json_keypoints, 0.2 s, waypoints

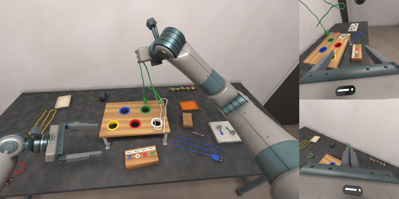R 724 -3 469, 78 30 -55, 36 -93 0, 4. L 451 207 246, 28 -87 -41, -95 -31 0, 128. Base. Head -3 43. Camera 138 -3 759, 73 -4 -68, -5 -100 0
{"right": {"points": [630.7, -39.0, 536.1, 719.5, 8.2, 469.4, 728.1, -14.1, 469.5]}, "left": {"points": [416.6, 311.6, 294.4, 380.5, 184.5, 245.4, 521.1, 230.5, 245.7]}, "base": [0.0, 0.0, 0.000], "head": [-0.052, 0.750]}

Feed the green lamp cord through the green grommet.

{"right": {"points": [630.7, -39.0, 536.1, 720.2, 6.4, 469.5, 727.4, -12.2, 469.5]}, "left": {"points": [416.7, 311.6, 294.5, 380.5, 184.4, 245.4, 521.2, 230.5, 245.7]}, "base": [0.1, -0.2, 0.000]}
